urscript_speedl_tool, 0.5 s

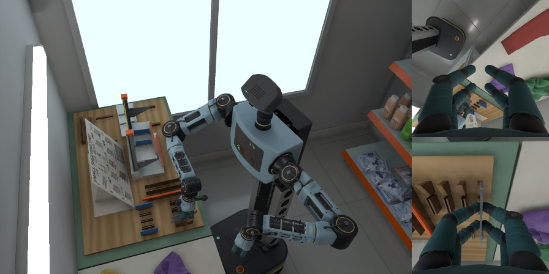R -67 1510 922, -15 99 -4, 28 0 -96, 0, tips 18 -5 130, 19 8 130, -19 7 130, -19 -6 130. L 164 1361 681, -11 99 6, -48 0 -88, 15, tips 19 15 131, 19 -16 131, -19 -15 131, -19 16 131. Base. Camera 1611, 2 73 68, 100 -2 0

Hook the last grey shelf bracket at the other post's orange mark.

speedl(in_tool([-0.003, 0.000, -0.015, 0.00, 0.00, 0.00]), a=5) # right
rq_move(255) # right
set_thumb([0.000, 0.000, 0.000]) # right
set_index([0.000, 0.000, 0.000]) # right
set_middle([0.000, 0.000, 0.000]) # right
set_ring([0.000, 0.000, 0.000]) # right
speedl(in_tool([0.000, 0.000, 0.000, 0.00, 0.00, 0.00]), a=5) # left
rq_move(221) # left
set_thumb([0.000, 0.000, 0.000]) # left
set_index([0.000, 0.000, 0.000]) # left
set_middle([0.000, 0.000, 0.000]) # left
set_ring([0.000, 0.000, 0.000]) # left
set_base([0.000, 0.000, 0.000])
